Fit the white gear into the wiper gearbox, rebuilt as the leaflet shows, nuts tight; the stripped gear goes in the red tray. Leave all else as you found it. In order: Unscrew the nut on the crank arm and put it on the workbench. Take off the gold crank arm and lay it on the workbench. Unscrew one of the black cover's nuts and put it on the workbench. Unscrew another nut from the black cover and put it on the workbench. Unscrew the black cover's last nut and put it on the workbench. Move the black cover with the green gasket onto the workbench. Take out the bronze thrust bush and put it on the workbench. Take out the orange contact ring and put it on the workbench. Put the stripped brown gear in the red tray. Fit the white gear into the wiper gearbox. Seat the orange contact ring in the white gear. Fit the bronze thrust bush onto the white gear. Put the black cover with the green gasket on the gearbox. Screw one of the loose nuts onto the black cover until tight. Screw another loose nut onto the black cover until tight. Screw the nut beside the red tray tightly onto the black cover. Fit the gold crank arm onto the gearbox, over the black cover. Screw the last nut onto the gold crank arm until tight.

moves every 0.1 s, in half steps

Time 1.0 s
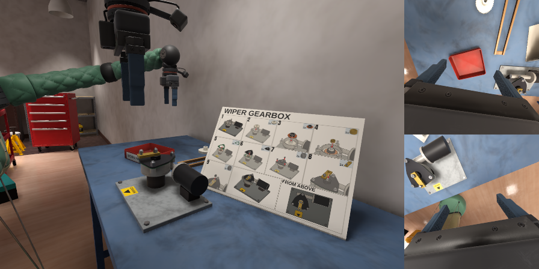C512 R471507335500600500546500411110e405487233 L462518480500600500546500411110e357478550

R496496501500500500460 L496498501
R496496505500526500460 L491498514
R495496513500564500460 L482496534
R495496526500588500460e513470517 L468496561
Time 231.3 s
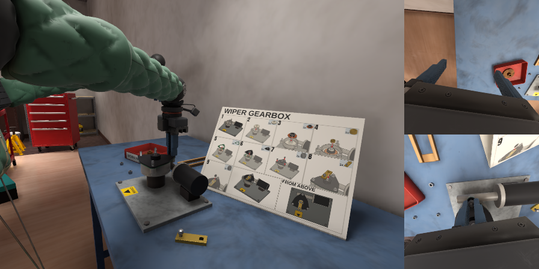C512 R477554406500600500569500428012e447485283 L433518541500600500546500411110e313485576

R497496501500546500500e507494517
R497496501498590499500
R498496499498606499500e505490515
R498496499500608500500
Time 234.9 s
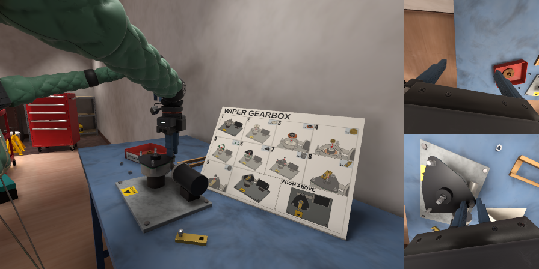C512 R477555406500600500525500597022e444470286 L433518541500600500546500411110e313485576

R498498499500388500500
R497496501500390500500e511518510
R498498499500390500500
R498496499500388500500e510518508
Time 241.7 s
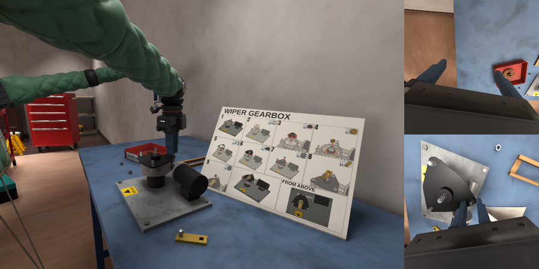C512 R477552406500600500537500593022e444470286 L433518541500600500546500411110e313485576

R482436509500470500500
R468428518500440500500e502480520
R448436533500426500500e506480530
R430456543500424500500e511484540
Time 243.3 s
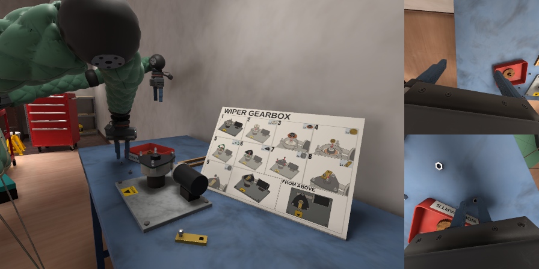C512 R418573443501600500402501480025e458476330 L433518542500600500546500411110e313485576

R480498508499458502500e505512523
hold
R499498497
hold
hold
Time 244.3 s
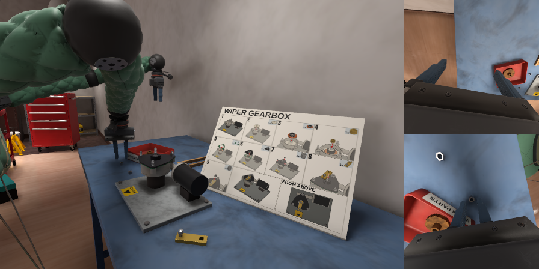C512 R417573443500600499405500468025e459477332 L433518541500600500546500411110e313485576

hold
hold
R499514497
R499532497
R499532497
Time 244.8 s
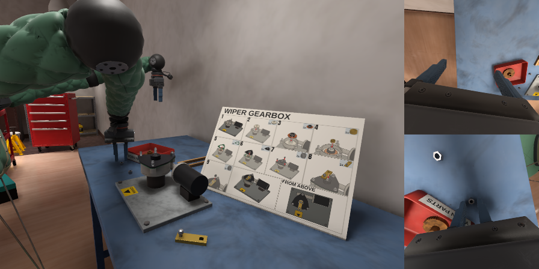C512 R416577443500600499405500468025e459479333 L433518542500600500546500411110e313485576

R499520497
R499508497
R499500497
R499498497503500499483
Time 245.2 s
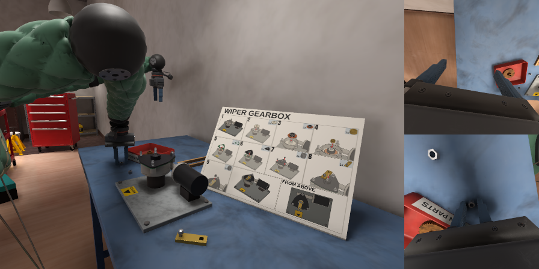C512 R417580443500600499405500468025e460481334 L433518541500600500546500411110e313485576

hold
R499498497500500500500
hold
hold
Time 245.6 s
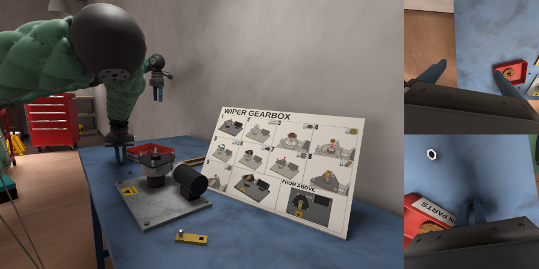C512 R416580443500600500405500468012e460481334 L433518541500600500546500411110e313485576

R499496497500500500495
hold
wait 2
R501478496500494500500
R505454493500484500500e496482488
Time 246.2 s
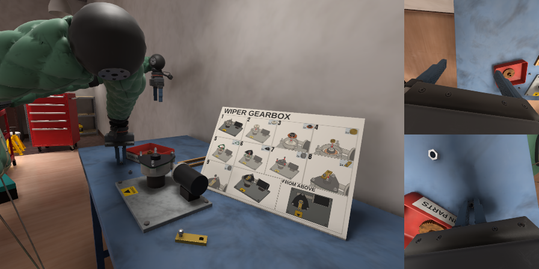C512 R416580443500600500405500468012e460480333 L433518541500600500546500411110e313485576

R513434481500456500500e492476468
R525424466500426500500e490482444
R542418447500414500500e486486414
R554420432500416500500e481496402
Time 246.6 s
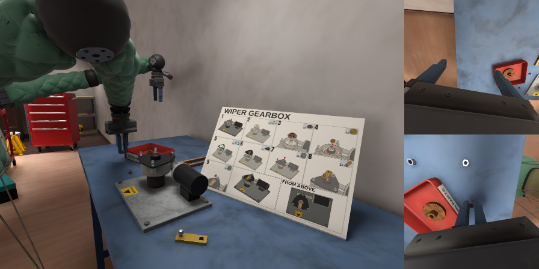C512 R422563437500600500431500428012e456474320 L433518541500600500546500411110e313485576

R560422426500416500500e478504399
R560430426497416501500e478508407
R562444426497414501500e478518412
R563464425500414500500e477526415
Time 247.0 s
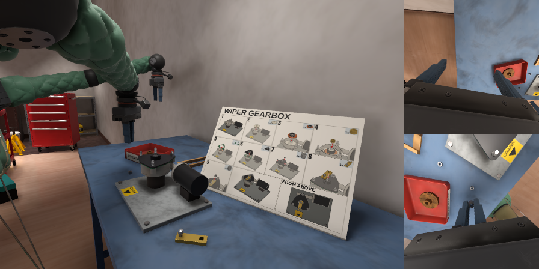C512 R436548421500600500488500401012e451475296 L433518541500600500546500411110e313485576

R562482426500414500500
R559492430498414499500
R549498439498412499500e484530450
R535500455500410500500e489524466
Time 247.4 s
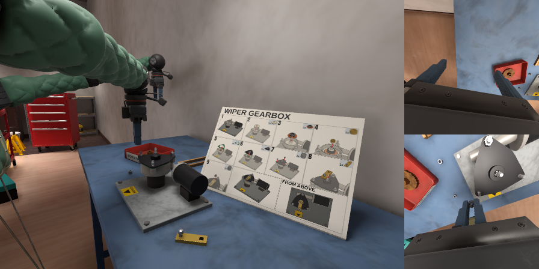C512 R448546406500600500551500414012e445482280 L433518541500600500546500411110e313485576

R519500475501410498500e496520486
R507504492499412497500e506516502
R500508500498430499500e510516508
R497512501500454500500e509512512
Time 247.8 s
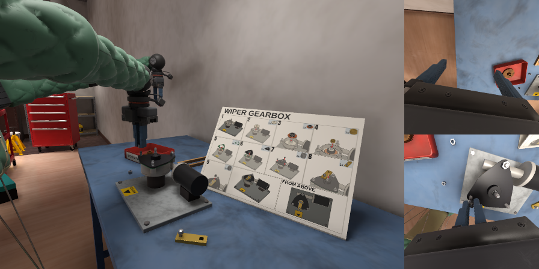C512 R451548402500600500591500460012e444486277 L433518541500600500546500411110e313485576

R497510501500478500500
R496502499500492500500
R496498499
hold
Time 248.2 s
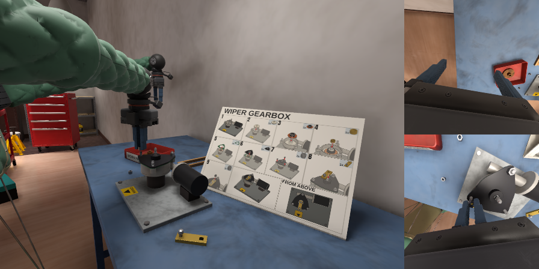C512 R451549402500600500595500469012e444486276 L433518541500600500546500411110e313485576

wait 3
R497498501
hold
R497496501
hold
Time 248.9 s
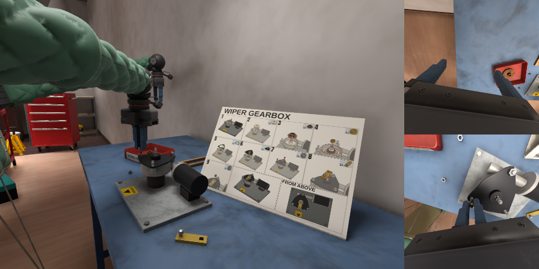C512 R451549403500600500595500469012e444486277 L433518541500600500546500411110e313485576

hold
R498498499
R498500499
R498504499
R498508499
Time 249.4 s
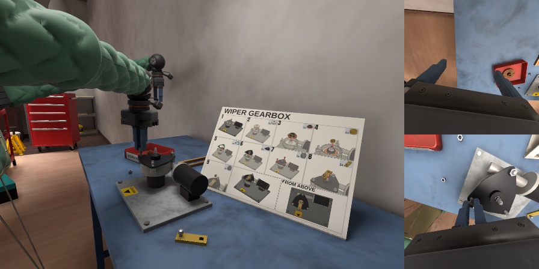C512 R451550403500600500595500469012e445487277 L433518541500600500546500411110e313485576

R498508499
R498508499
R498508499
R498508499
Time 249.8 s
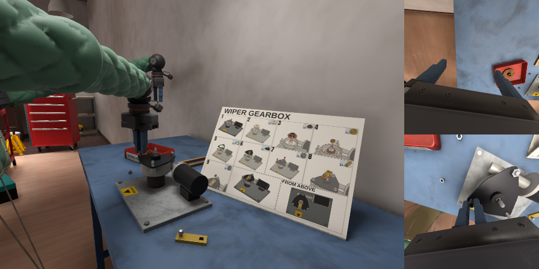C512 R451553403500600500595500469012e445488277 L433518541500600500546500411110e313485576

R496508499
R496506501
hold
R498498499
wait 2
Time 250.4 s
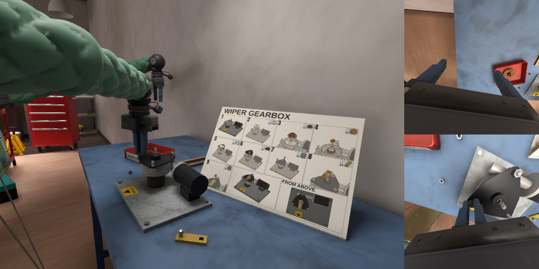C512 R451554403500600500595500469012e445488277 L433518541500600500546500411110e313485576

hold
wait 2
R498498499500544500500
R498498499500588500500e505496510
R498498499500602500500
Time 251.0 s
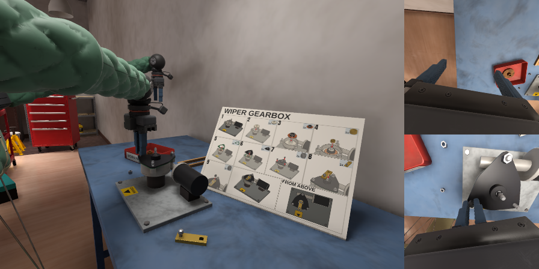C512 R451554403500600500574500433012e445488277 L433518541500600500546500411110e313485576

R498498499500606500500e504494508
R498498499500604500500
R498498499500604500500e504494508
R499498497500604500500
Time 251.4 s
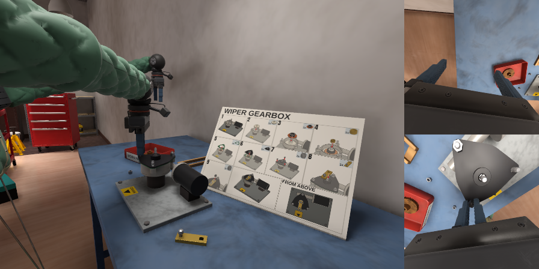C512 R451554403500600500504500400012e445486277 L433518541500600500546500411110e313485576

R499498497500604500500e503492510
R499498497500604500500
R499498497498604499500
R499498497498602499500e505492510
